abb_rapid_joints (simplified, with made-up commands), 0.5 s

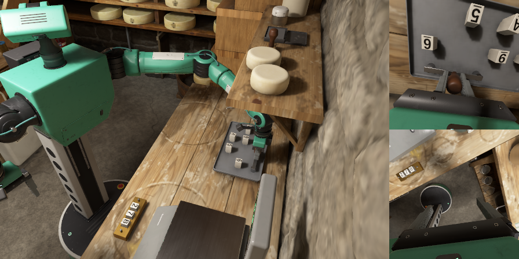R joints 5 108 16 127 -63 95 -140, 377 -406 293, 0 0 -100, 0 -100 0, 110. L joints 91 36 -103 59 -83 79 -143, 755 354 51, 0 1 -100, -26 97 1, 29. Torso joints 675. Base. Camera 985 -477 908, -42 63 -66, 83 55 0
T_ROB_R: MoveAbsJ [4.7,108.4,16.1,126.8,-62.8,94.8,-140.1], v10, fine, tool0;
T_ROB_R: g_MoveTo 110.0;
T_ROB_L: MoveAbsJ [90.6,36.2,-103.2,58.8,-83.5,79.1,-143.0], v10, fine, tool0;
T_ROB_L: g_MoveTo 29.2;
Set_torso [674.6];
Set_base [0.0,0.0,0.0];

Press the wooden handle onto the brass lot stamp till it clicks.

T_ROB_R: MoveAbsJ [4.9,108.3,16.1,126.9,-62.8,94.9,-140.1], v10, fine, tool0;
T_ROB_L: MoveAbsJ [91.9,36.6,-102.6,59.4,-83.2,80.6,-142.9], v40, fine, tool0;
T_ROB_L: g_MoveTo 0.2;
